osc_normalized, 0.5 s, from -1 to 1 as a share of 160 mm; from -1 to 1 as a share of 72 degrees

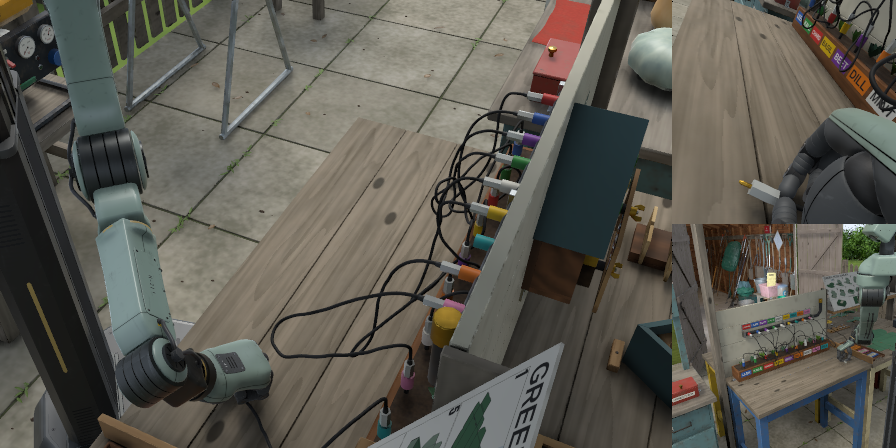R 204 -489 10, -4 21 -98, 96 26 2, 0, tips 22 45 128, 25 62 130, 8 52 85, -14 48 75. Base. Camera 163 -1175 980, 21 70 -68, 96 -29 0

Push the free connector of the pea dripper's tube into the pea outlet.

[-0.002, 0.003, 0.044, 0.000, 0.000, 0.000, 1.00, -0.015, -0.101, 0.078, -0.023, 0.084, 0.085, 0.001, -0.002, -0.037, 0.000, 0.006, -0.024, 0.000, 0.000, 0.000]
